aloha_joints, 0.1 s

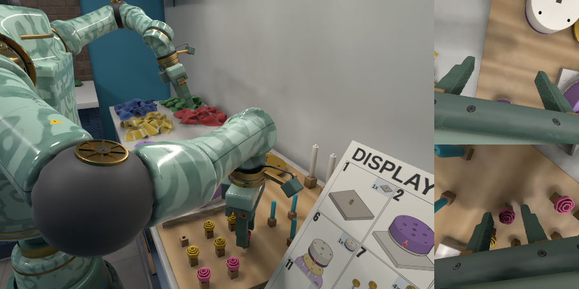R joints 73 62 -80 107 -134 100 -126, 446 -321 48, 1 0 -100, -63 -77 -1, 42. L joints 123 46 -115 127 -124 87 -119, 447 190 192, 34 3 -94, 9 -100 0, 91. Torso joints 342. Base. Camera 256 -721 431, 29 87 -40, 95 -32 -1
[2.146, 0.806, -2.000, 2.219, -2.173, 1.517, -2.076, 0.83, 1.282, 1.078, -1.396, 1.870, -2.347, 1.737, -2.199, 0.38, 0.342, 0.000, 0.000, 0.000]

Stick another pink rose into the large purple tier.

[2.146, 0.806, -2.000, 2.219, -2.173, 1.517, -2.076, 0.83, 1.282, 1.077, -1.397, 1.867, -2.347, 1.737, -2.200, 0.02, 0.342, 0.000, 0.000, 0.000]
